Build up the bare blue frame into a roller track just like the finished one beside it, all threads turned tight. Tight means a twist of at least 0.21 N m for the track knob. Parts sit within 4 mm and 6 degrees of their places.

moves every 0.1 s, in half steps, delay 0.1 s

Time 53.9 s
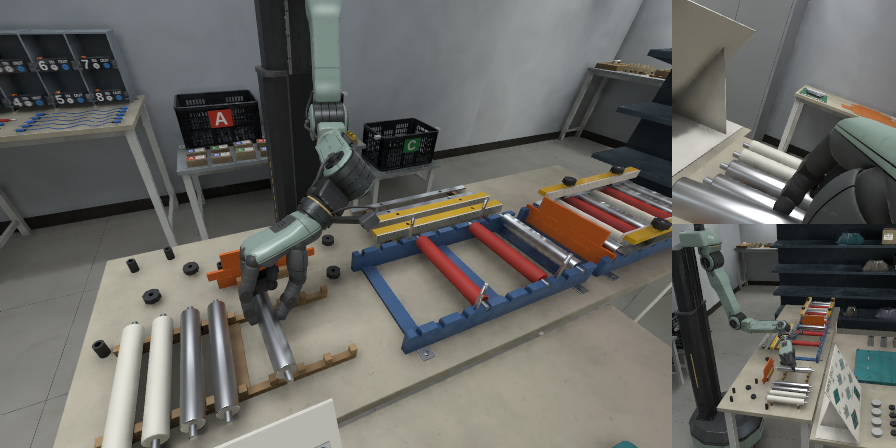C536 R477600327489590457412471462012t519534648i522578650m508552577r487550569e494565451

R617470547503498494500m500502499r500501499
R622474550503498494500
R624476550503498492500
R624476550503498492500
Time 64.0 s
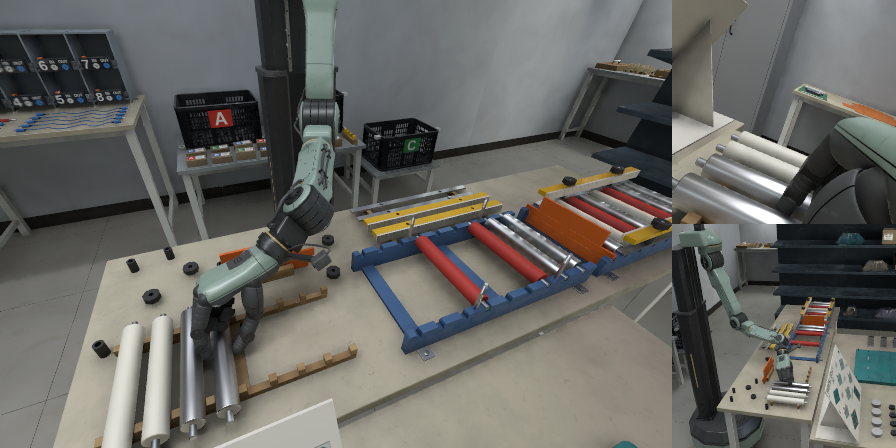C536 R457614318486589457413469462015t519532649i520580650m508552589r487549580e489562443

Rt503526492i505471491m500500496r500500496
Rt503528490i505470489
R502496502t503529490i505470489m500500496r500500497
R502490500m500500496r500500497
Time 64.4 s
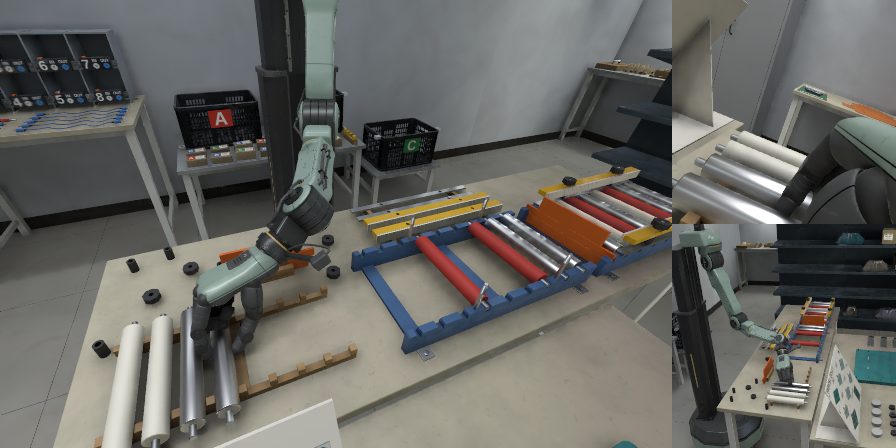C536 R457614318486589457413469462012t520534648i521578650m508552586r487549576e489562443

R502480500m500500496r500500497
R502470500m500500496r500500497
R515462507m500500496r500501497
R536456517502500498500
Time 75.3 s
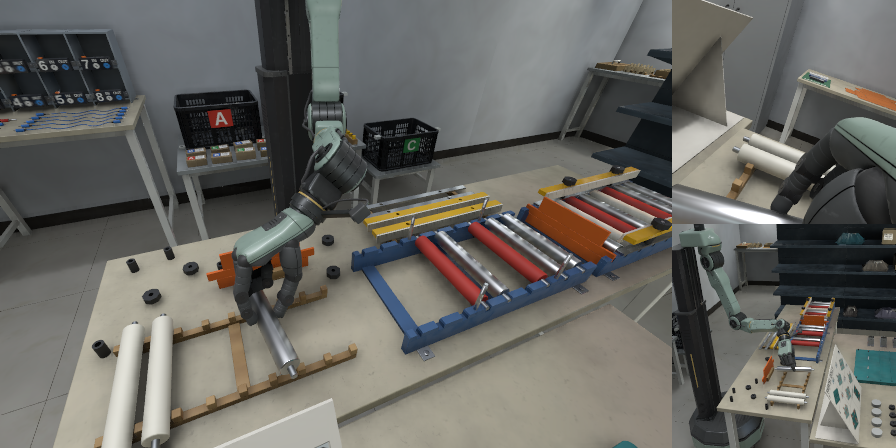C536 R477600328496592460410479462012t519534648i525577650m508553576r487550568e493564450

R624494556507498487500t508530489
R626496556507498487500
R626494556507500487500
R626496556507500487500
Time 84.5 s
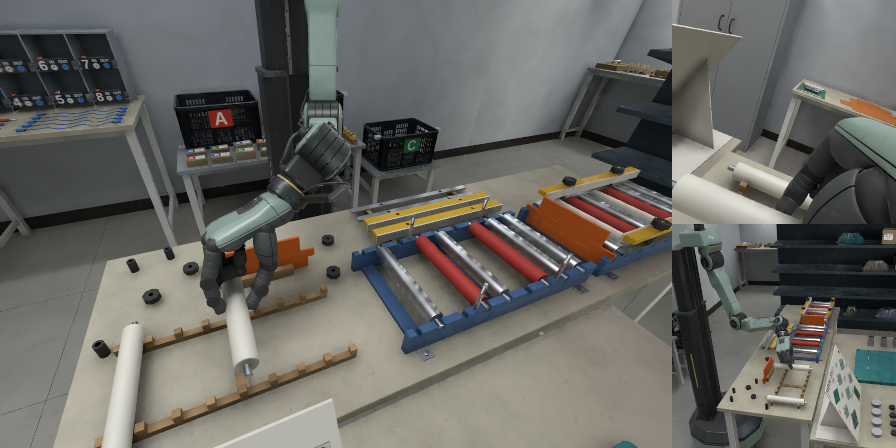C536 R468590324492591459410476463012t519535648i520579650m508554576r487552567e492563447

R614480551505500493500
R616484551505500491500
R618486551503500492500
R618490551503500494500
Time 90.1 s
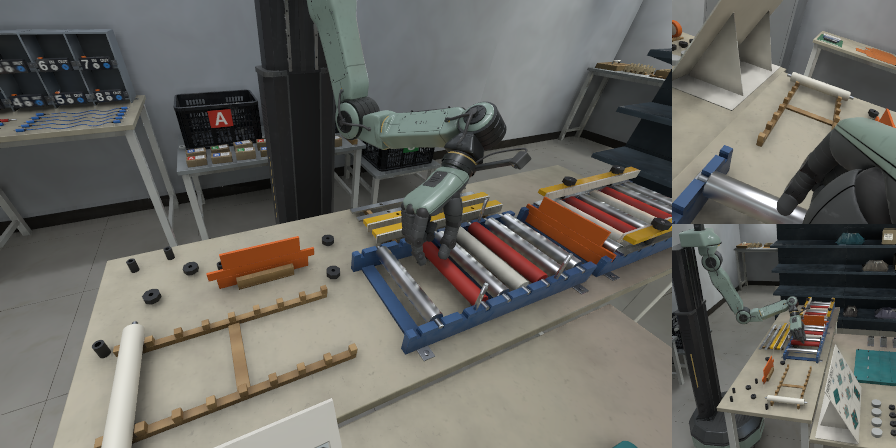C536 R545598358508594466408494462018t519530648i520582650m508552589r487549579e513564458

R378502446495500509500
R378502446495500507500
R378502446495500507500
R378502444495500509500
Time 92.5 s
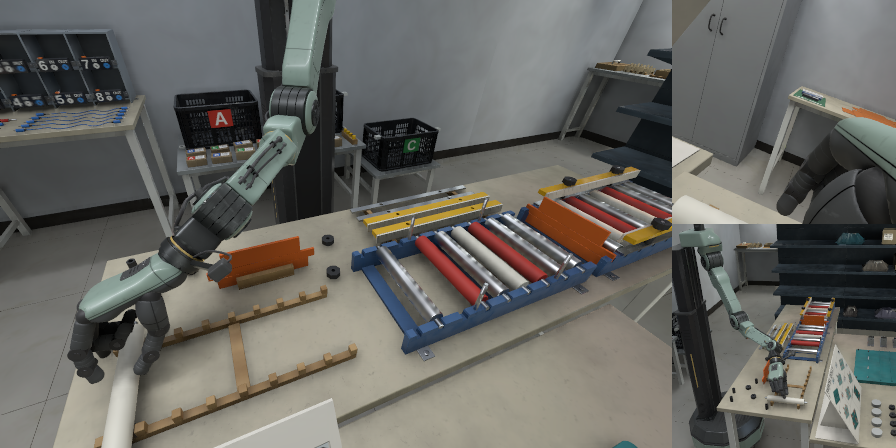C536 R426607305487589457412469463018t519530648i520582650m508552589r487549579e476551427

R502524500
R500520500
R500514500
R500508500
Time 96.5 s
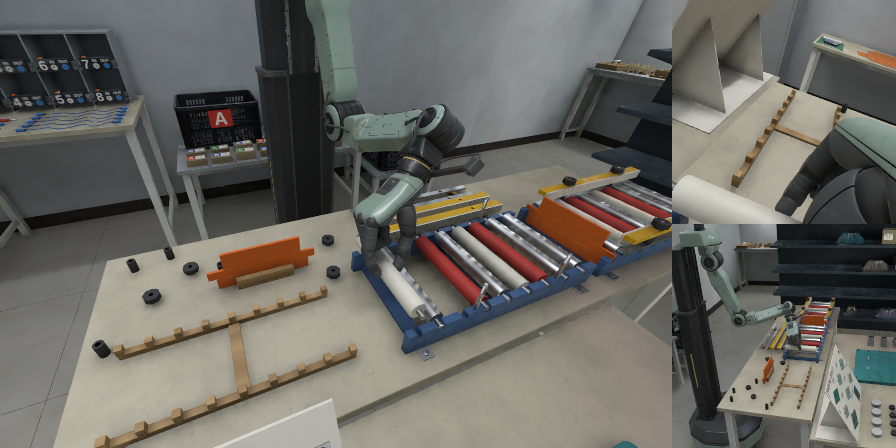C536 R528597351510594467408496461013t519535648i520578650m508554576r486552567e505566458

R599514542503500492500
R571522531503498494500
R542526520504498496500
R519518508502500496500
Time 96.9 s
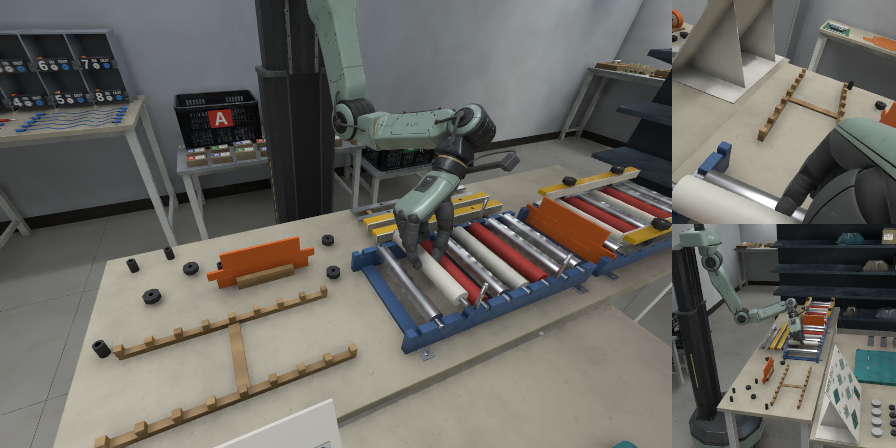C536 R546601360514594469408500460013t519535648i520578650m508554576r486552567e511565459

R506506501
hold
hold
R500508500500502500500
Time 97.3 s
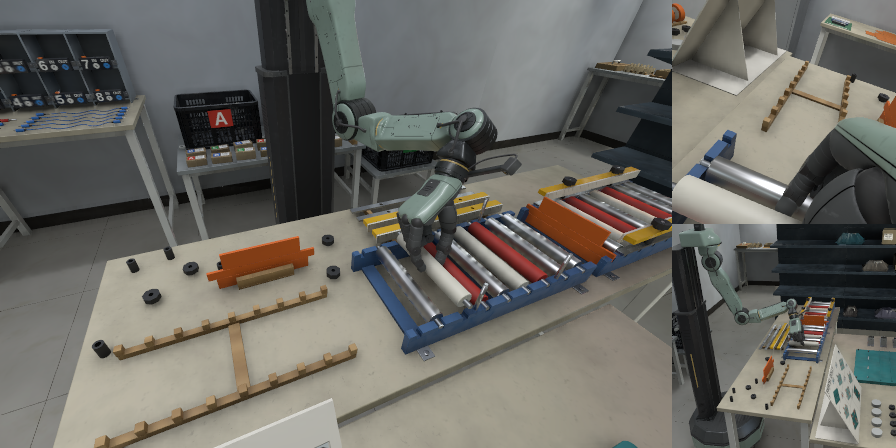C536 R548603360515594469408502461013t519535648i520578650m508554576r486552567e512565459

R500518498500504500500
R500522498
R500520500
R500518502
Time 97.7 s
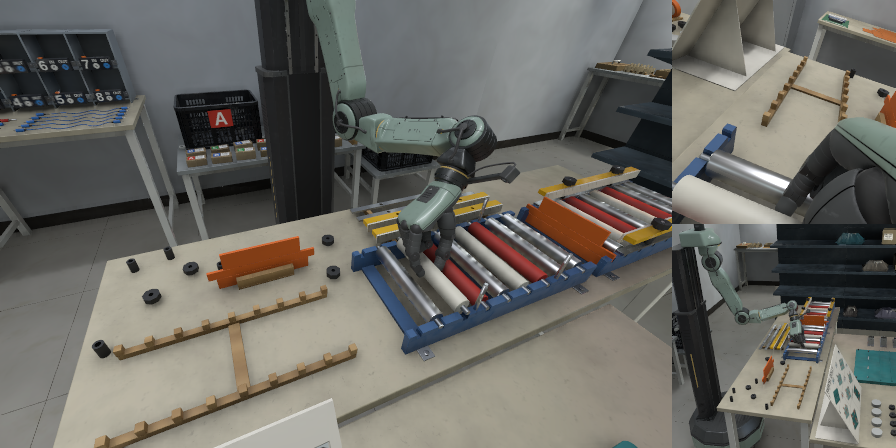C536 R548607360514594469407502462013t519535648i520578650m508554576r486552567e512565459

R500514502
R500508500
hold
hold
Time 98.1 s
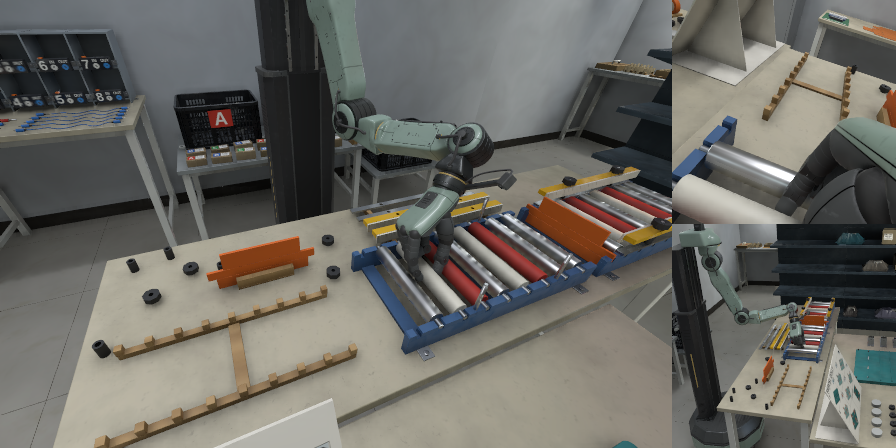C536 R548609360514594469407502462013t519535648i520578650m508554576r486552567e512565459

Rt505528490i505472490
R500500500t503521493i503478493
Rt501507498i501492498
Rt499500500i500501500
Rt500499500
hold
Rt500499500i500500499
R498498500t500498500i500501500
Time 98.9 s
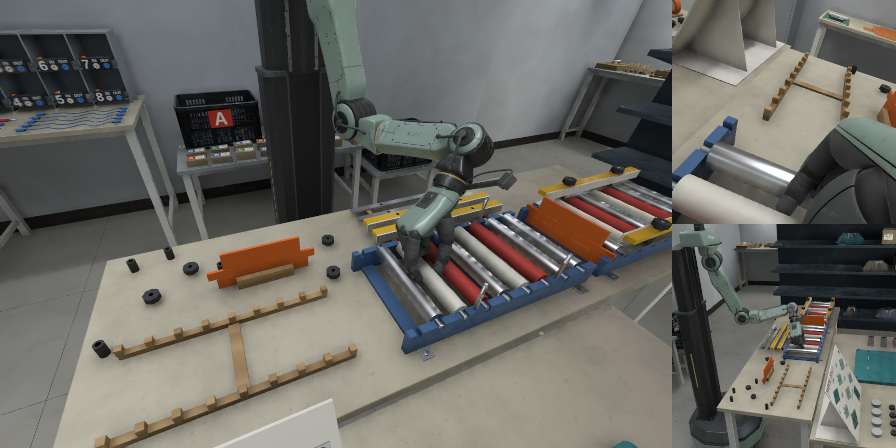C536 R548609360515594469407502462016t519532648i520581650m508554576r486552567e512565459

R500488500
R500476502i500501500
R500466502t500499500m500499505r500498504
R500454500m500498509r500499506
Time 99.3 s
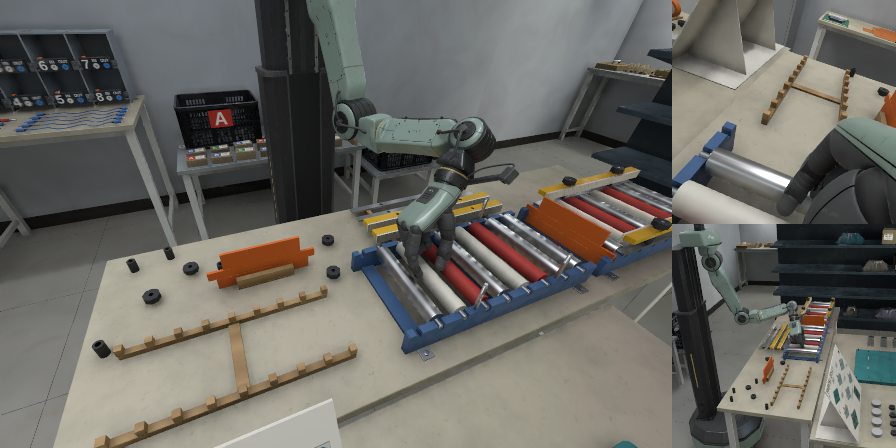C536 R548606360515594469407502462018t519531648i520582650m508554576r486552567e512565459

R500422498m500498509r501499506
R500398498m500499507r501499507
R500410500m500500505r500499506
R500436500r500499505
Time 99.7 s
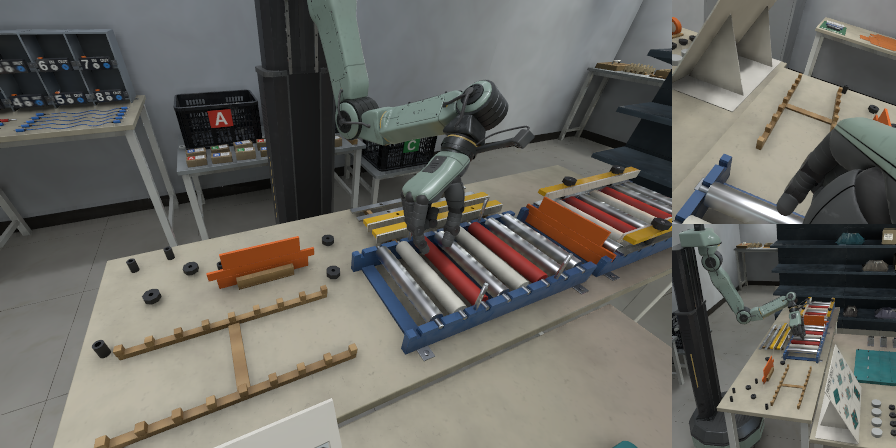C536 R548588360515594468407502462018t519530648i520582649m508552586r487549576e514563457

R500468500m499501502
R500490500
Rm500500501
Rm500500501
Rt501499501i500501501
Rt501495501i500507502m500500505
Rt500483503i502516503m499506527
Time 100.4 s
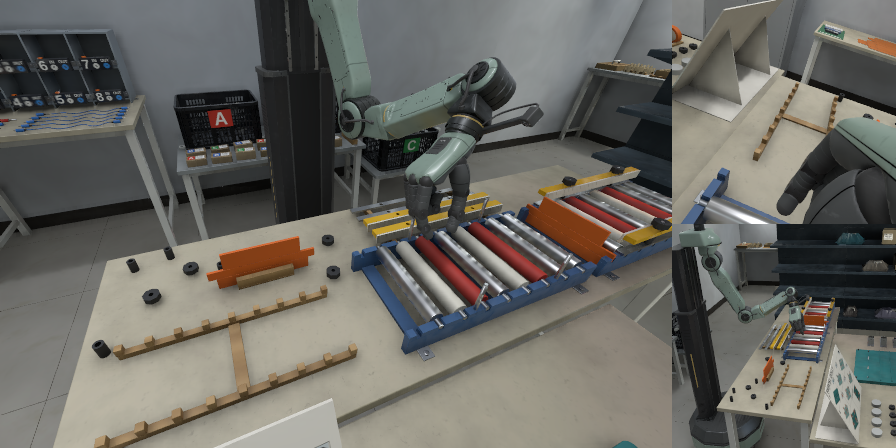C536 R548582360515594469407502462019t519530648i520583650m508552589r487549579e516562454

Rt500469501i506531501m497533551
Rt500465498i507530498m498559552
Rt501473497i507525497m498559532
Ri505513497m504542509
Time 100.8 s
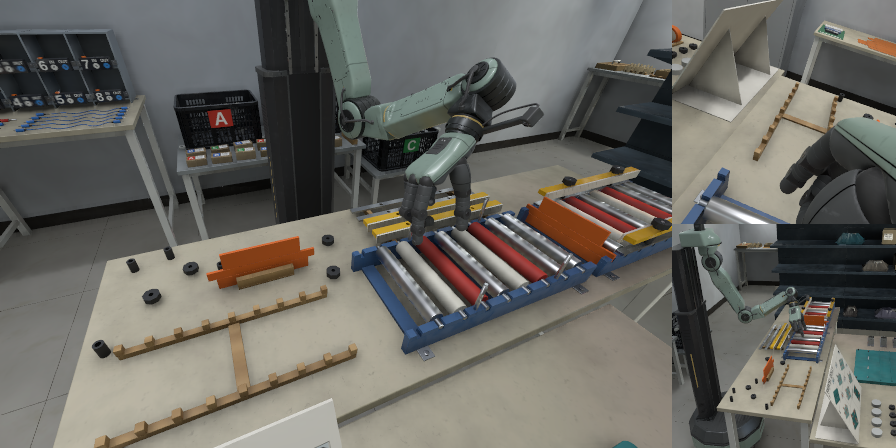C536 R548582360515594469407502462076t519501650i525612652m504581640r487549579e516562454

Rt500495499m503522501
hold
Rm501504500
B500500498
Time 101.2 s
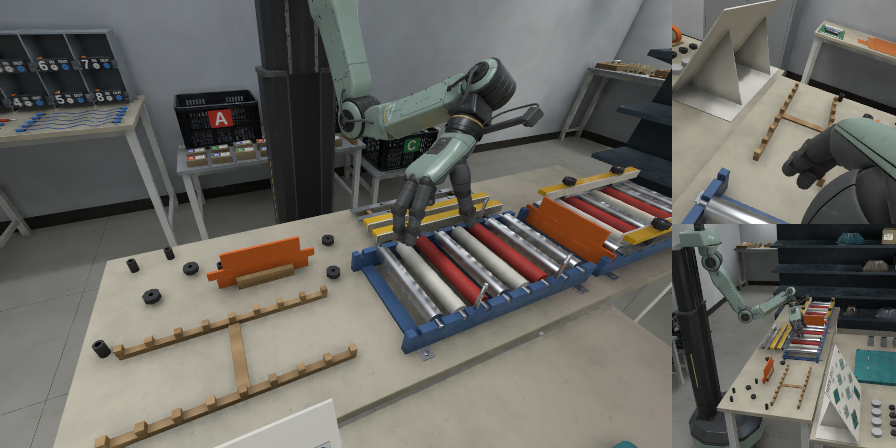C536 R548582360515594469407502462115t519488648i530625649m508625650r487549579e516562454

Rt500499500 B500500492
B500500481
B500500470
R498500498 B500500460
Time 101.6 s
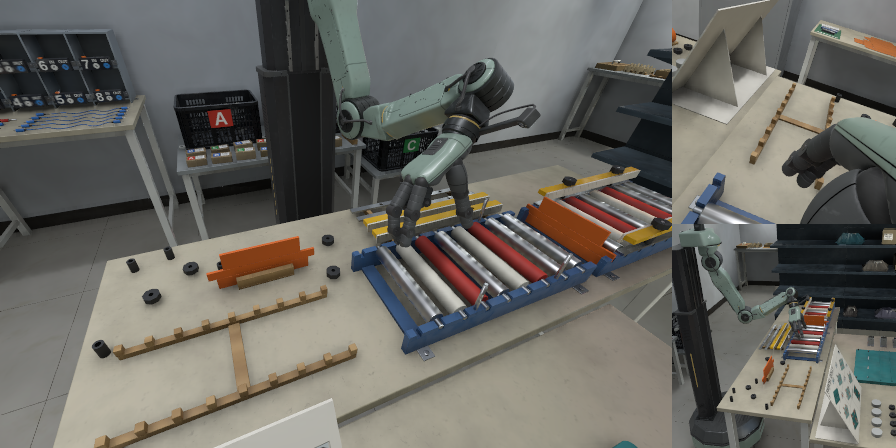C536 R544582359514594468406502465115t519487647i530625649m508626650r487549579e514562454

R496500498 B500500452
B500500445
B500500441
B500500439
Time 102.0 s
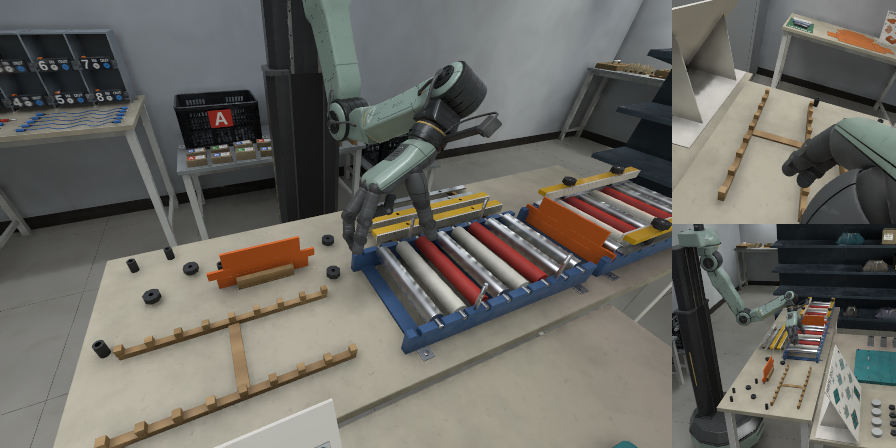C536 R523582351509594467402502478115t519487647i530625649m508626650r487549579e507562449

R498500500500502500500 B500500439
B500500442
B500500447
R502498500 B500500453
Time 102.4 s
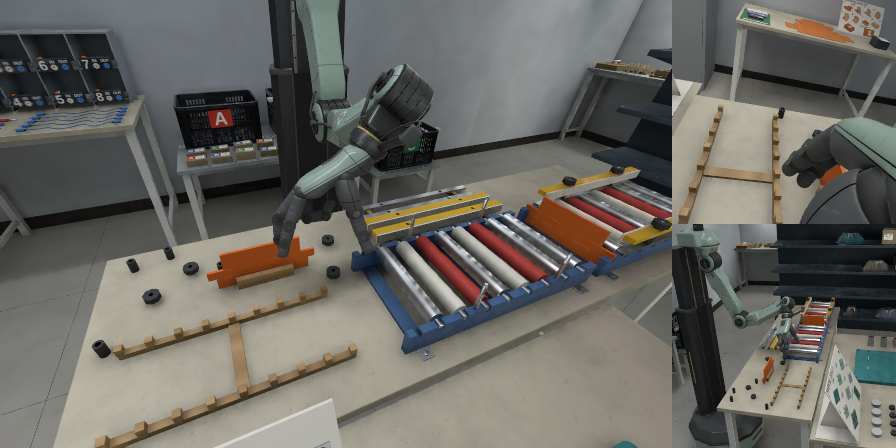C536 R494582345503594466400502497115t519487647i530625649m508626650r487549579e496562445

B500500461
R502500500 B500500471
B500500483
R504500500 B500500493
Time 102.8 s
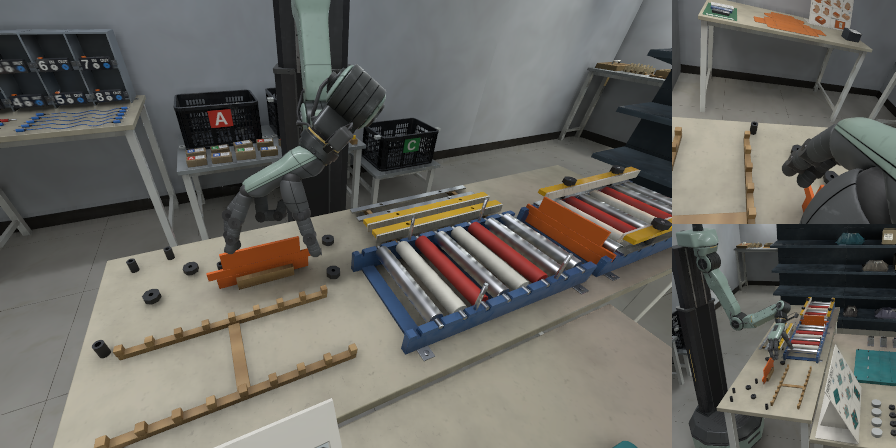C536 R474582345499594466400502509115t519487647i530625649m508626650r487549579e489562443

hold
hold
hold
hold
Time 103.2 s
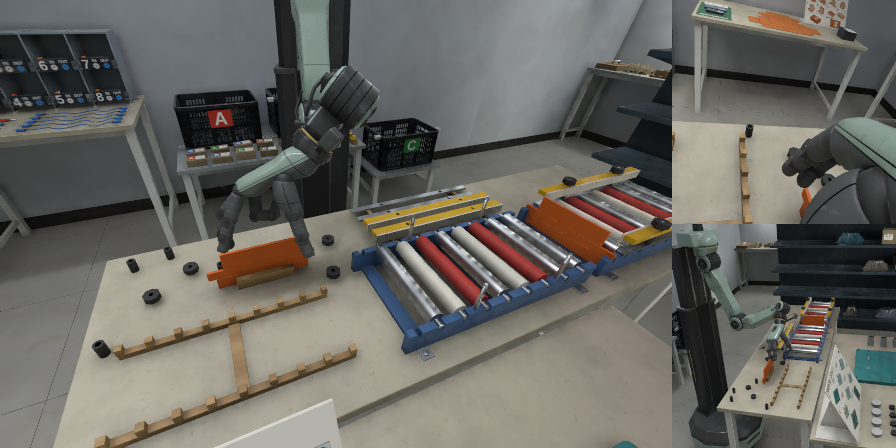C536 R473582345498594466401502511115t519487647i530625649m508626650r487549579e488562443

R495504509502482502500t500504501i500495501m500498500
R490508519504462504500t500507501i500492501m500495500
R486510523507446505500t500510501i500489501m500491500
R486508523509436509500t500511501i501490500m500490500
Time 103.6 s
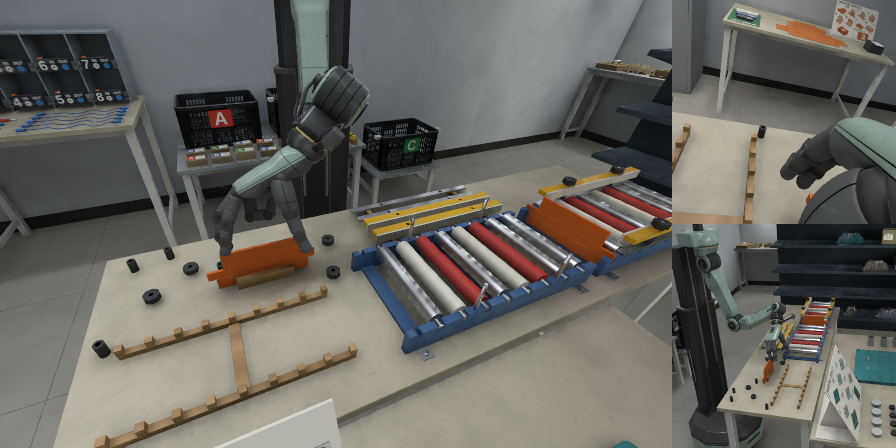C536 R472583347503595468400500492110t519491648i530618650m508622650r487549579e486564448

R486508523509432509500i501490500m500489500
R488510521507432509500t500506500i500490500m500489500
R490510519507432509500i500489500m500489500
R490510521507432509500t500502498i500489500m500489500
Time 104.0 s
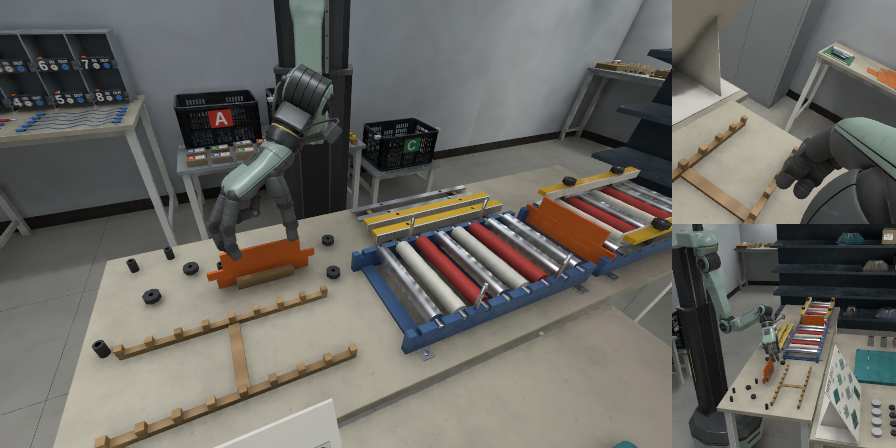C536 R469585352510597478418496443085t519503650i531605650m508608650r487549579e481569462

R488510521507434509500t500505500i500489500m500489500
R488510521505438510500t500508500i500490500m500489500
R490510519505438510500t500510500i500489500m500489500
R492510519505436512500t500510500i500489500m500489500
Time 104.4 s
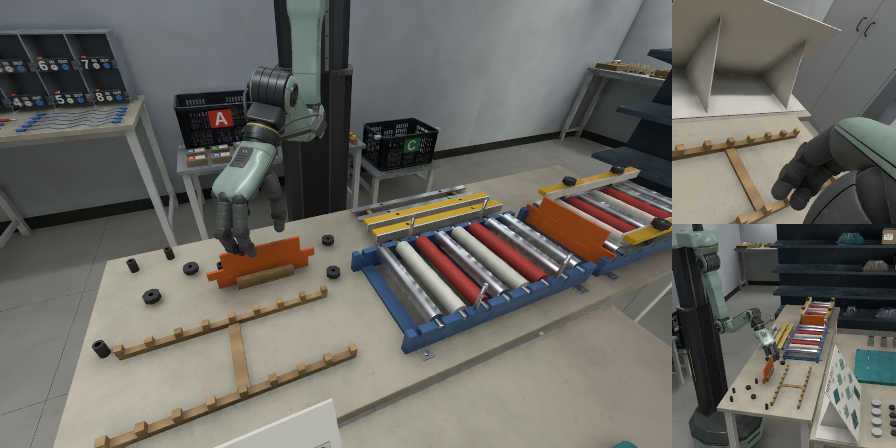C536 R467588357511599489455495411065t519508649i531591650m508595650r487549579e478570470

R492510519505436512500t500511500i500489500m500489500
R492512519505438512500t500511500i500494500m500489500
R492512519505438510500t500511500i500494500
R492512517505440510500t500511500i500495500m500494500
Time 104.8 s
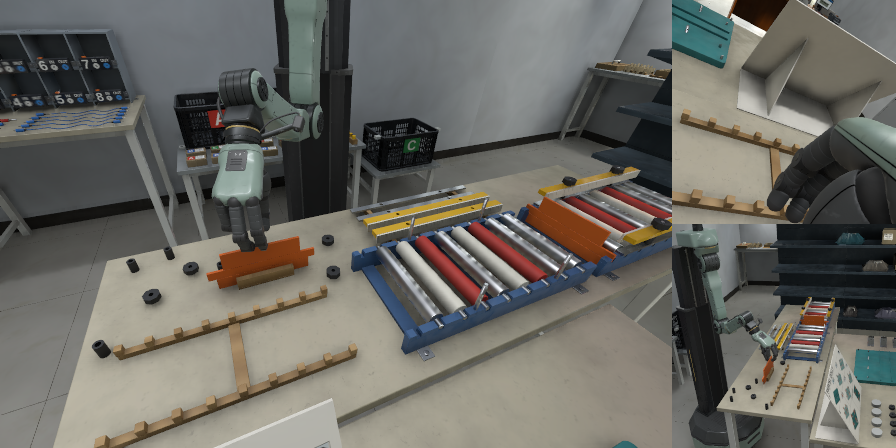C536 R465590362505600496502496400040t519522649i531580650m508581650r487549579e476570470

R493514515505448510500t500511500m500496500
R495516513503462506500m500499500
R497514508500476504500t500506499i499496499m500495499r500500499
R498508504500488502500t500501500i500500499m500499500r500500501
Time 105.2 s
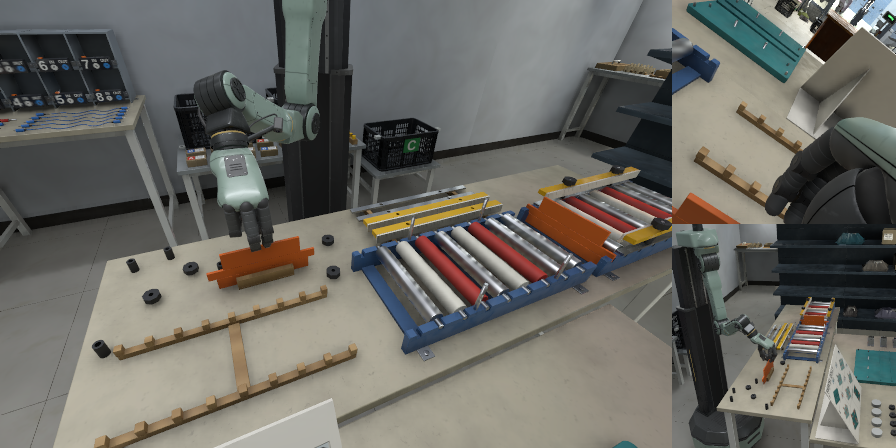C536 R463593365500600499537499407024t519533649i531575650m508576650r487549579e473570467

Rt500503500i500501500
Rt500506499i500499500m500498499r500500499
Rt500502500i500501501m500501500r500499500
R500502500502502500500
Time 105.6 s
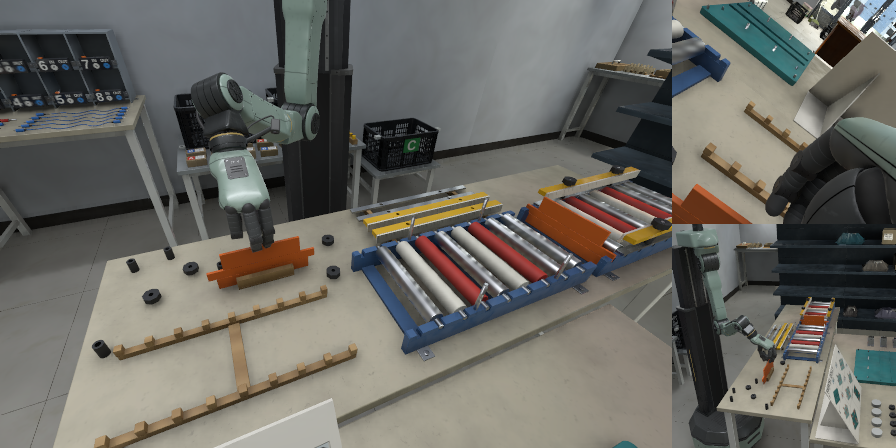C536 R463594365500600500540500408017t520538648i530574650m508574649r487549579e473569466

R502512502i500501500r500500501
R502520502
R500522502
R500520500
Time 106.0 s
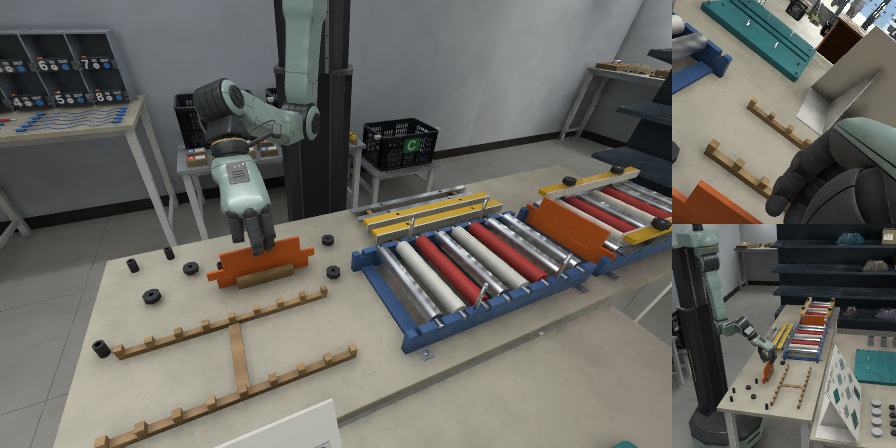C536 R464597366500600501539500408019t519537649i530575650m508575650r487548580e473570467

R500518500
R500512500
hold
hold
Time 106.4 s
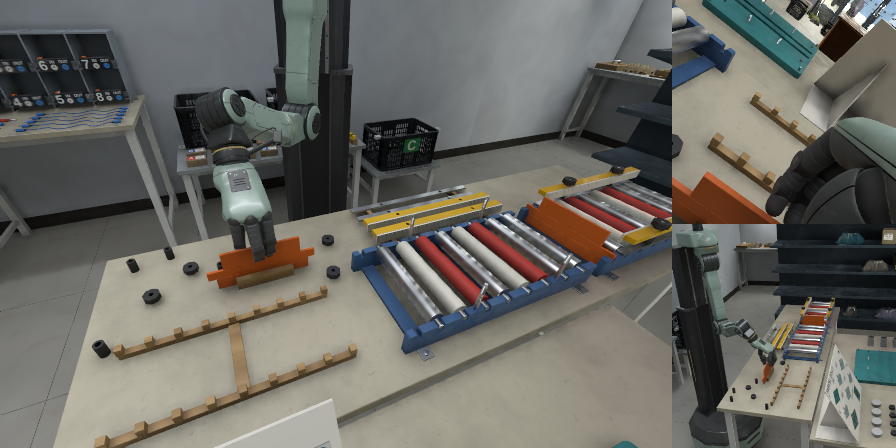C536 R464600366500600500539500408019t519537649i530575650m508575650r487548580e474570468

Rt500502500i500499500m500499500
Rt500505500i500496500m500495500
Rt500506500i500495500
Rt500505500i500495500m500495500
Rt500505500i500495500m500495500
Rt500505500i500495500m500495500
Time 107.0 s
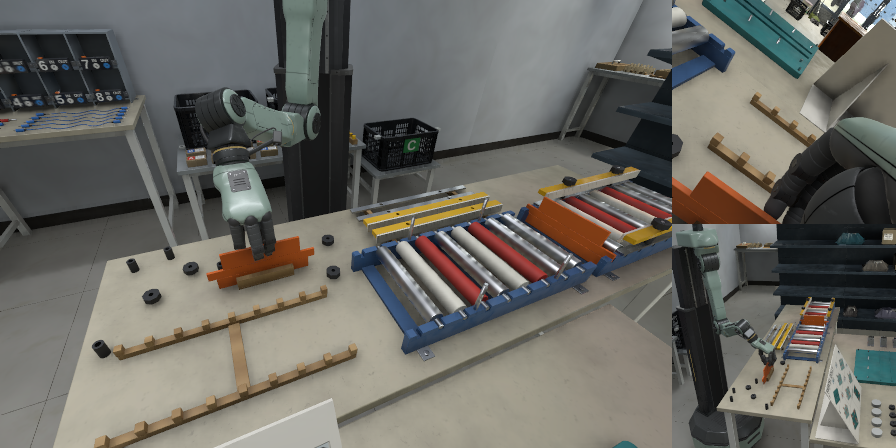C536 R463600366500600500539500408009t520542649i531570650m508570650r487548580e474570468

Rt500505500i500495500m500495500
Rt500501500i500498500m500499500
Rt501509497i499496498m499496498r500500499
R500502500t502519492i498492496m499492495r500500496
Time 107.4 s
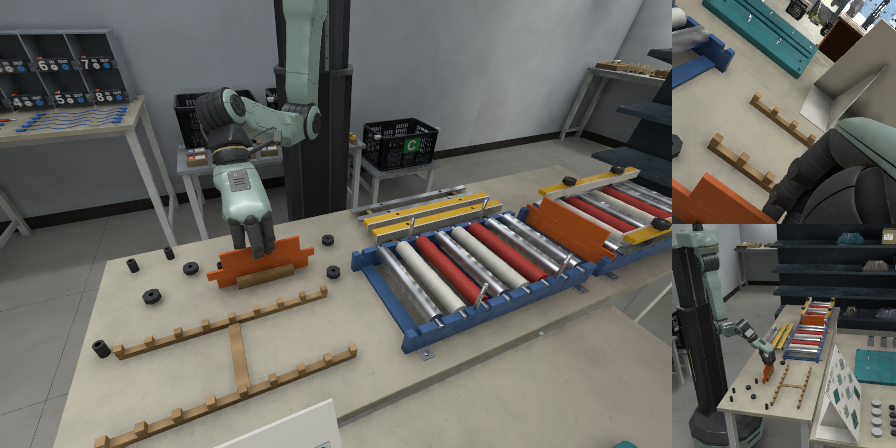C536 R463600366500600500539500408003t520544650i531566651m508567651r487548580e474570468

Rt503526489i497488495m499488494
R500494500r500500496
R500486500m499488494r500500497
R500464500i498488495r500500497
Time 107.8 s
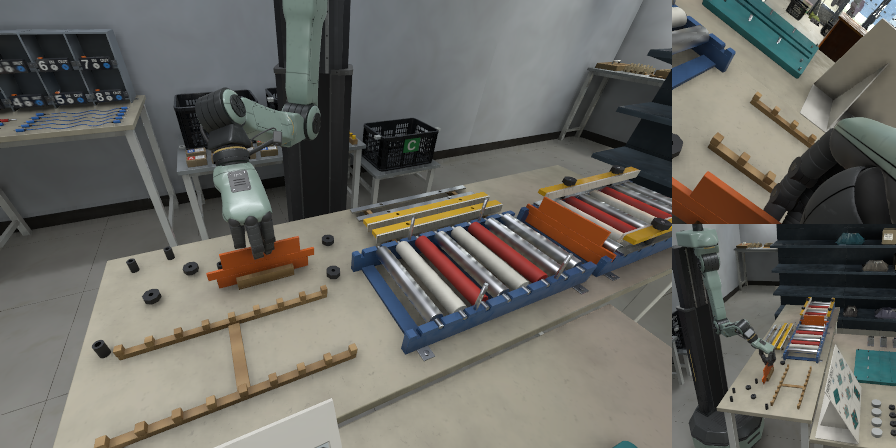C536 R464600366500600500539500408000t520547648i530566650m508566650r487549576e474570468

R502442500r500500497
R514438497500488500500r500501497
R529448493500474500500
R555464485500454500500r500501497
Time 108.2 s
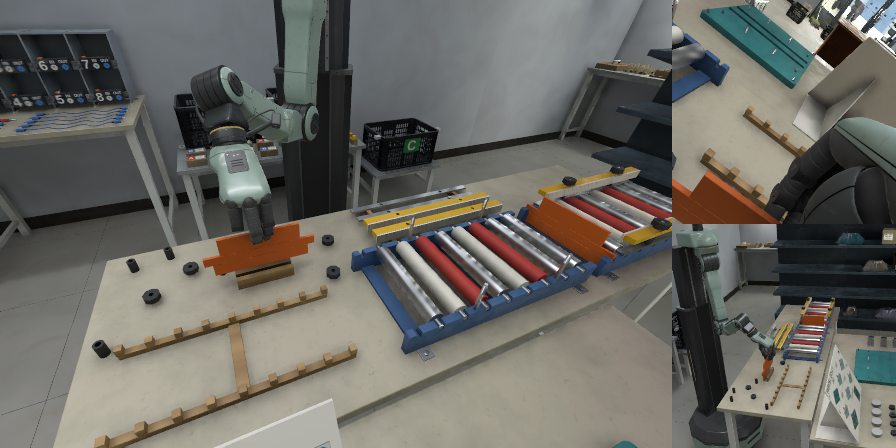C536 R465590365500600500542500409000t520547648i530566650m508566650r487549572e472569464

R580478478500438498500
R598488474500428498500r500501497
R608496471500426498500
R617500468500426496500
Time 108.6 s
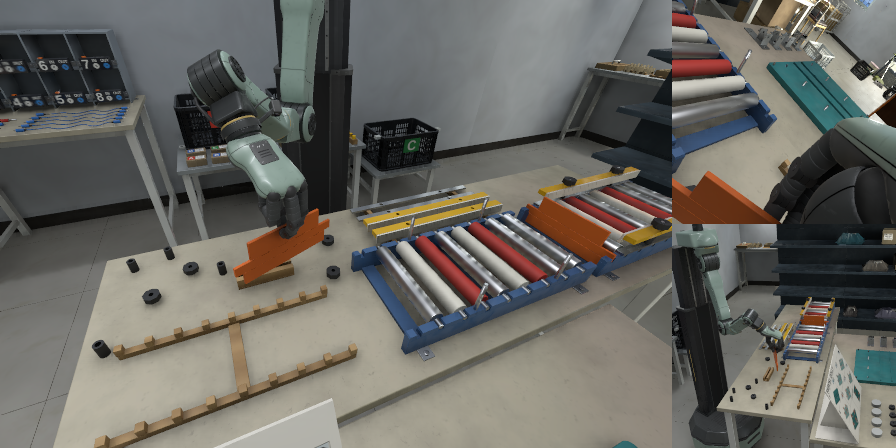C536 R481584361500600499576500435000t520547648i530566650m508566650r487550569e472566452

R621502468497426494500r500501499
R619502468497426494500
R611502469498428496500
R598502474500430496500
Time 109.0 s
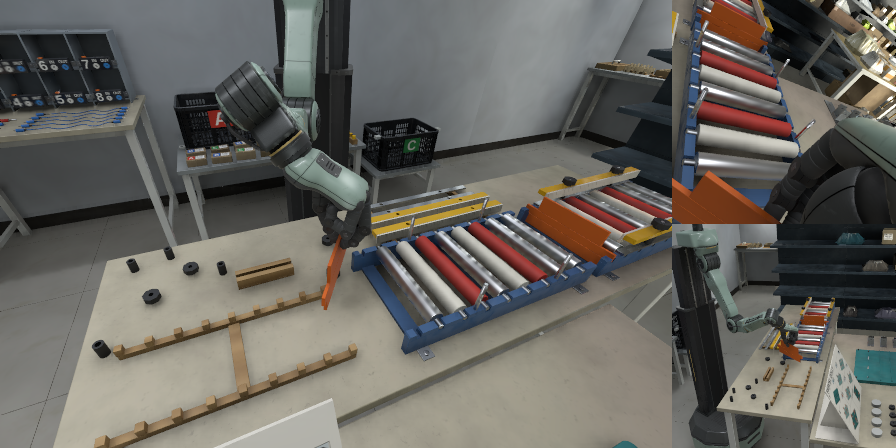C536 R506584354502600499599498486000t520547648i530566650m508566650r486551567e477558434

R581502482502436498500
R555504489500450498500
R534508495500466498500
R516506498500484500500
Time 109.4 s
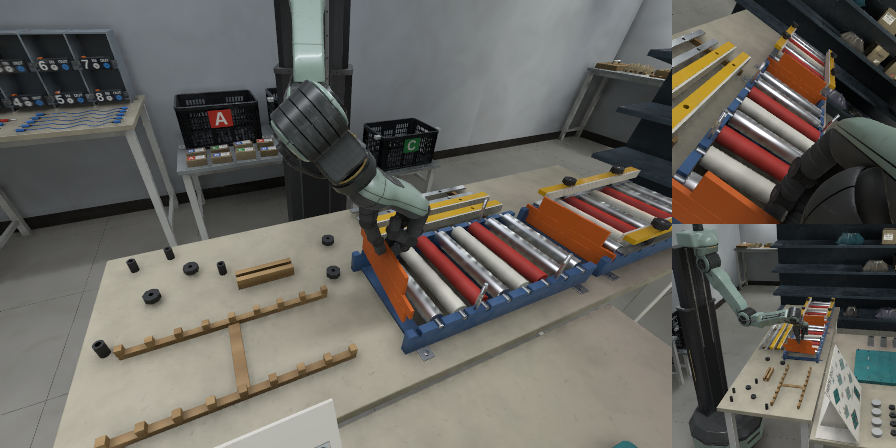C536 R524585350503600501595496532000t520547648i530566650m508566650r486551567e486547418

R504502500500496500500
hold
R500498500
hold
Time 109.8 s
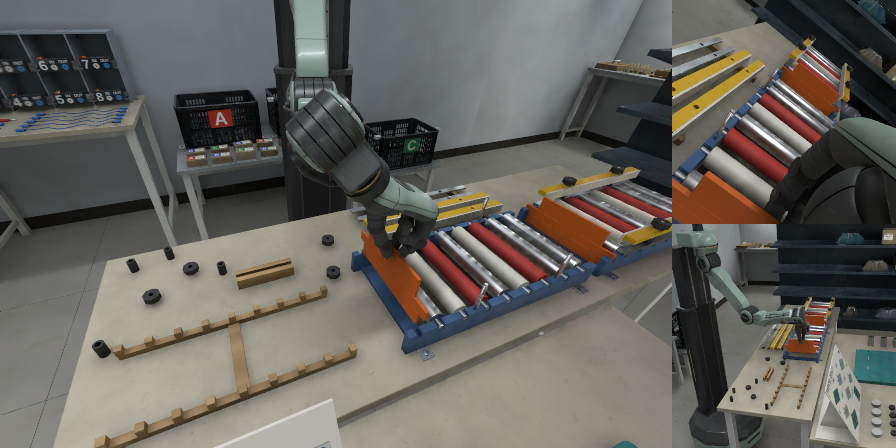C536 R526586350504600502592496540000t520547648i530566650m508566650r486551567e488545416

hold
R500508502
R498516504
R498520504
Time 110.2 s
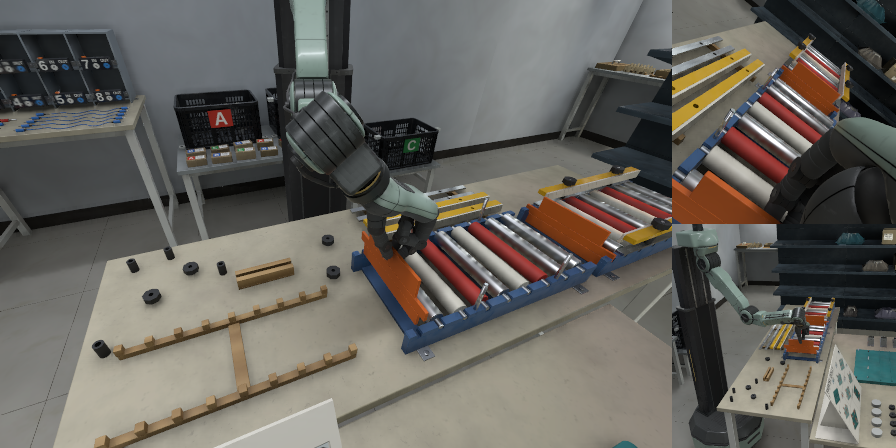C536 R526587350504600502592496539000t520547648i530566650m508566650r486551567e488545416

R500524500
R500530500
R500532500t502523491
R500526500
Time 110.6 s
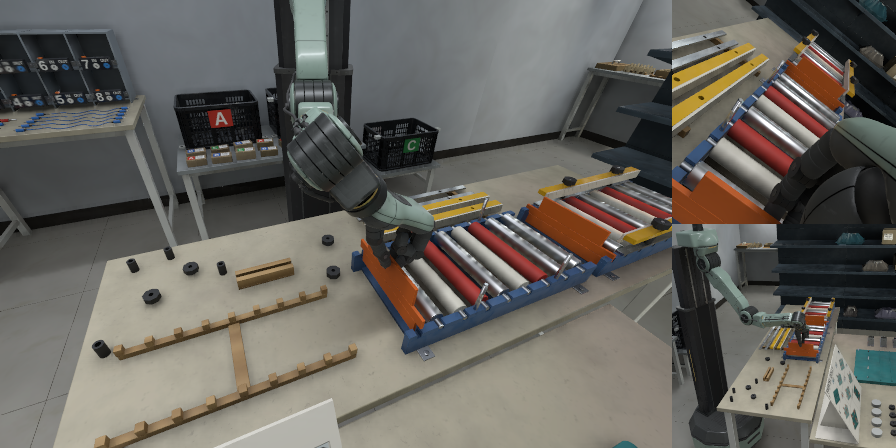C536 R526593350504600502592496539000t520547648i530566650m508566650r486551567e487546417

R500518500
R500516500
R500514500
R500508502
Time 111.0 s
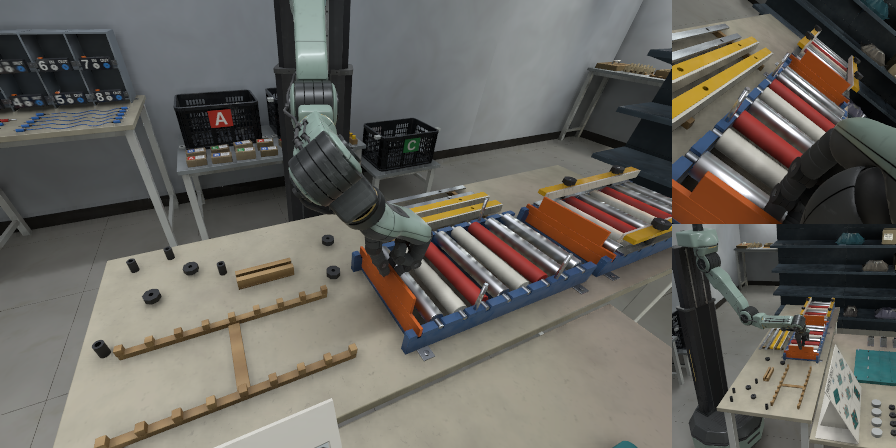C536 R526598350504600502592496539000t519547648i530566650m508566650r486551567e487546418

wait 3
R500502500t501518494i499491497m499491496
Rt500506498i500497499m500497499
Rt500499500i500501500m500501500
hold
Ri499501500m500501500
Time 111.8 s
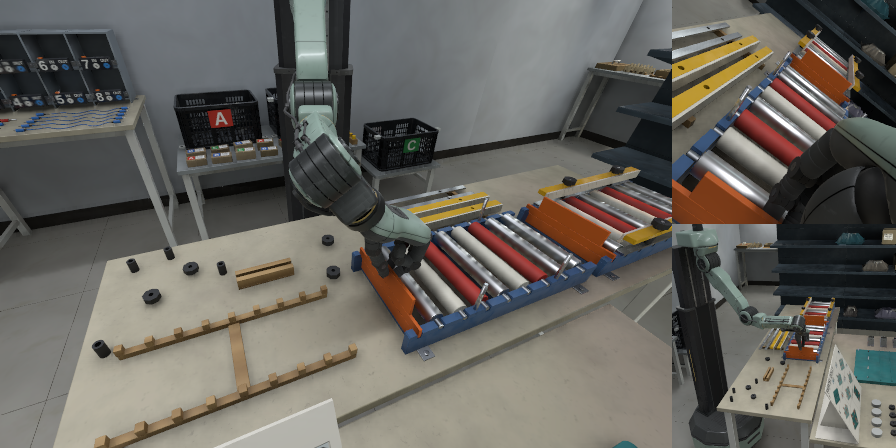C536 R526598350504600501592496539002t519545649i531566650m508567650r486551567e487546418

Rt500500499i500501500m500501500
Rt500498500i500503500m500503500
Rt500493500i500507500m500508500r500499504
Rt500489500i500510500m500510500r500499506
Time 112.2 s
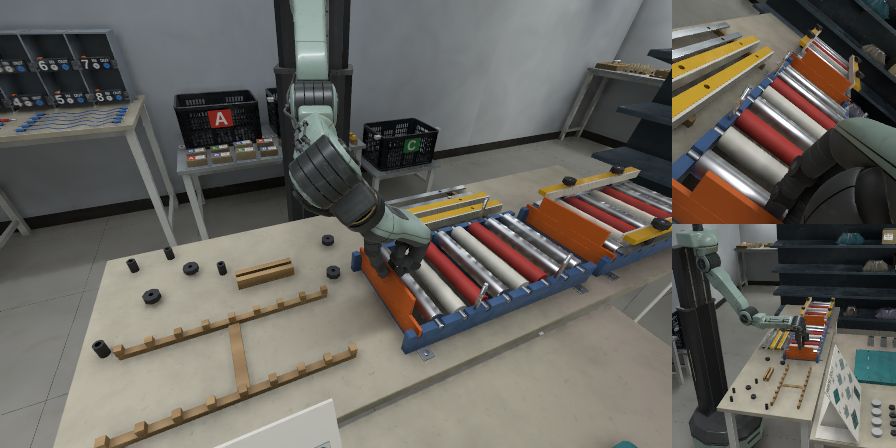C536 R526599350504600502592496539006t519544648i530568650m508569650r486551567e487546418

Rt500492500r500499506
Rr500499507
Rr500499506
R500496500r500499505
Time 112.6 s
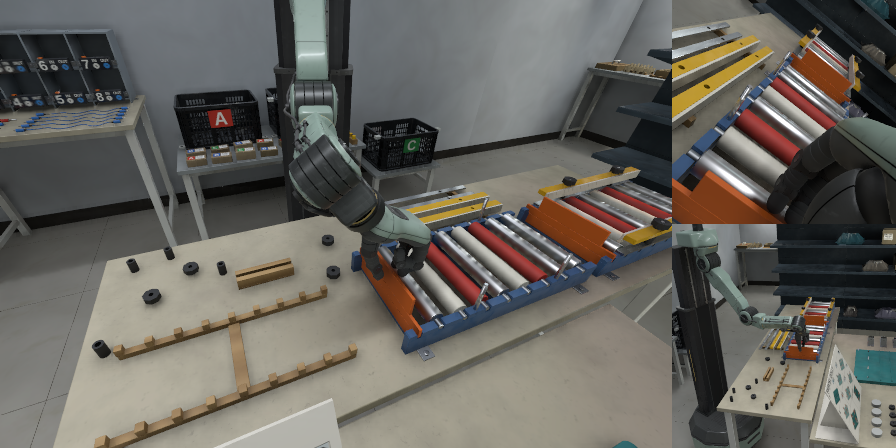C536 R526599350504600502592496539025t519534648i530578650m508578650r487550574e487546418

R500482500r500499503
R500468502
R504464520500510500500
R510466539500520500500
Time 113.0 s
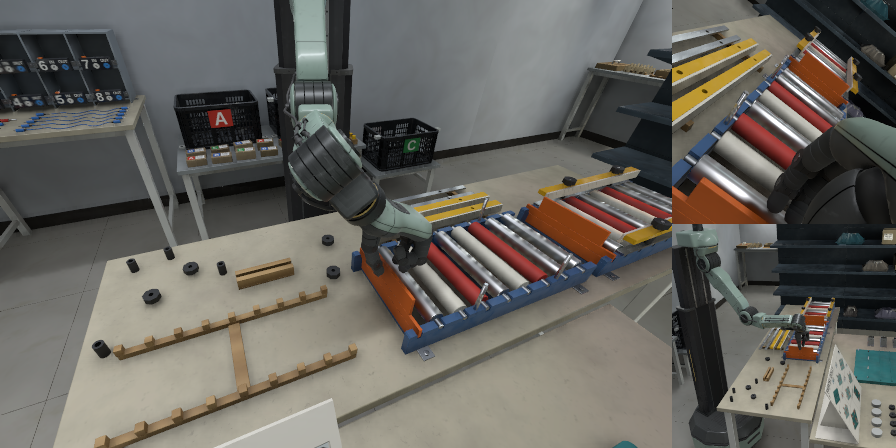C536 R526595350504600501592496539025t519534648i530578650m508578650r487548580e487546418

R514474557500526498500
R517482567500530498500
R519488570500532498500
R521490572500536498500
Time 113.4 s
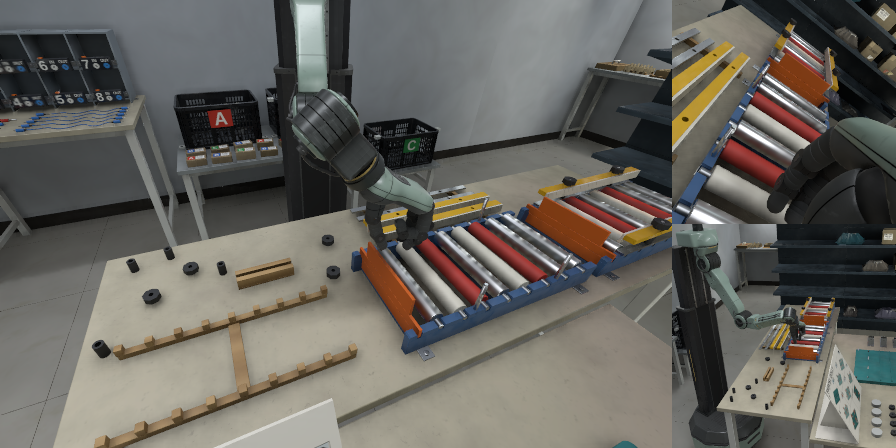C536 R529589361504600500598496522025t519534648i530578650m508578650r487548580e486556432

R524492580500538498500
R529494588500540498500
R533498591500542498500
R538504597500544498500
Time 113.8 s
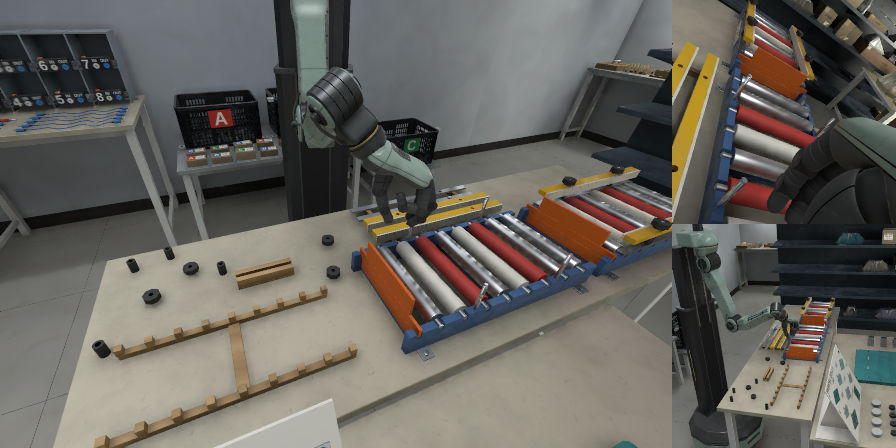C536 R534587378505600497600495493025t519534648i530578650m508578650r487548580e485566454

R538508597500544500500
R535512591500542500500
R532516583500540498500
R530520579500536498500
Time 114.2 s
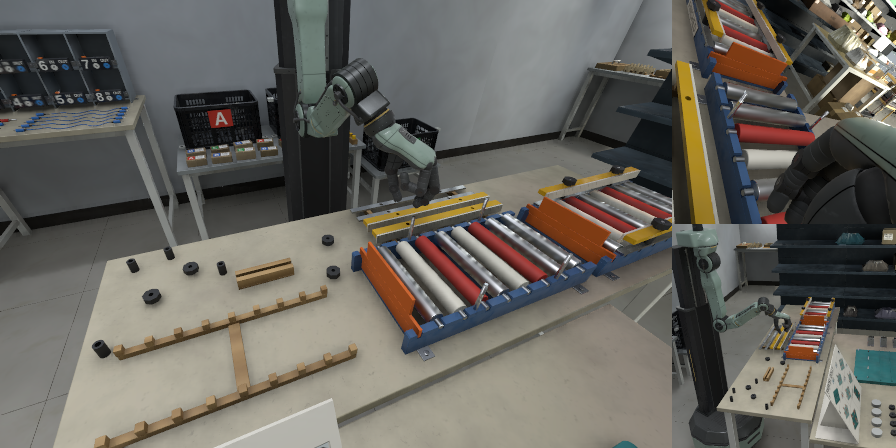C536 R542588399504600495592495461025t519534648i530578650m508579650r487548580e481571480

R525520570500532500500
R522522562500530500500
R522522560500528498500
R520522558500526498500
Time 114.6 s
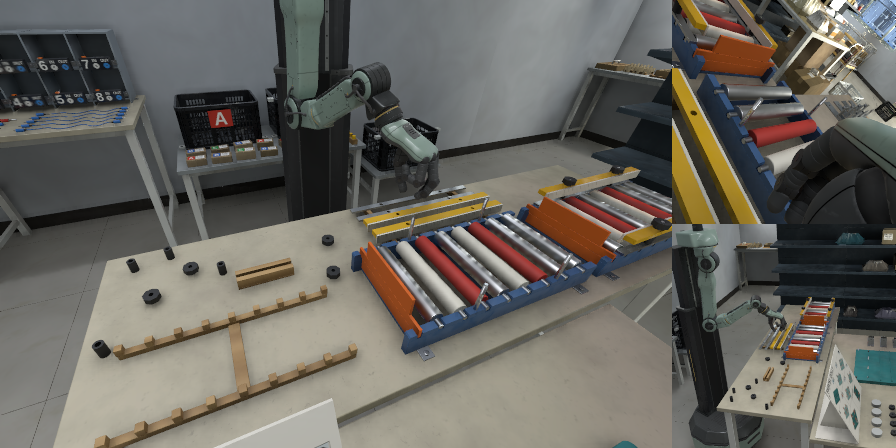C536 R548593415502600494578495438025t519534648i530578650m508579650r487548580e471570495

R518522557500526498500
R517524555500526496500
R517524555500524496500
R515526555500524498500
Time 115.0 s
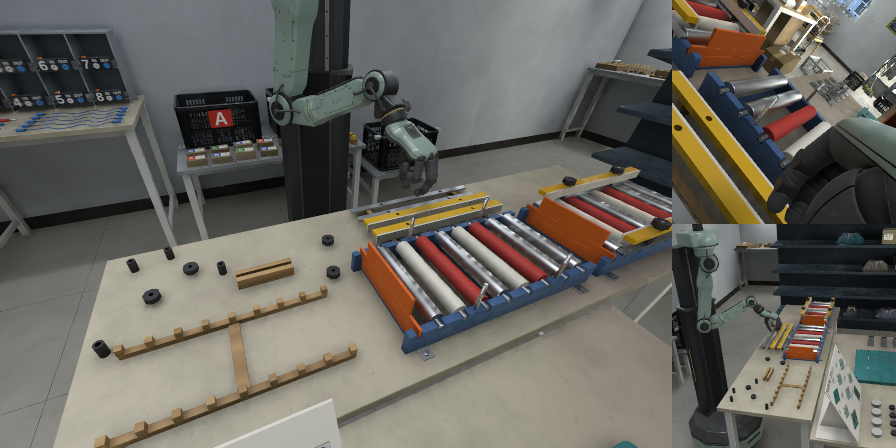C536 R552597427502600492564493424025t519534648i530578650m508579650r487548580e460569498

R515528555500526498500
R515530555500526496500
R513532551500524496500
R510534539502518496500
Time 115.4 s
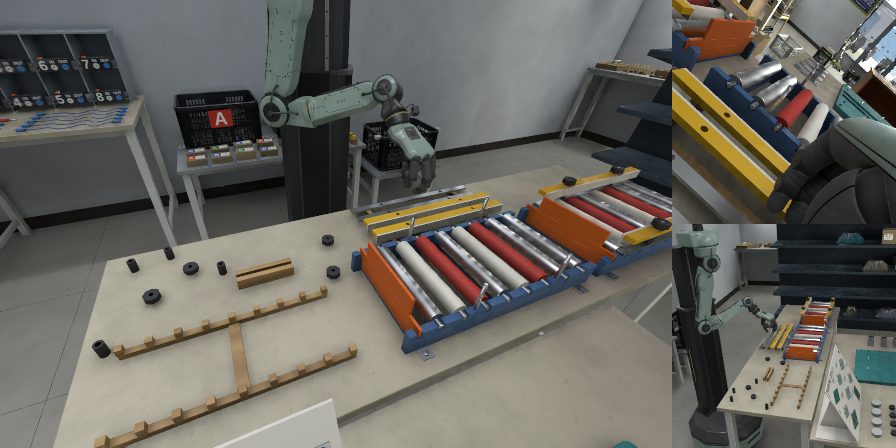C536 R555603439503600491548490413025t519534648i530578650m508579650r487548580e454568491

R507532527502512496500
R503520514
hold
hold
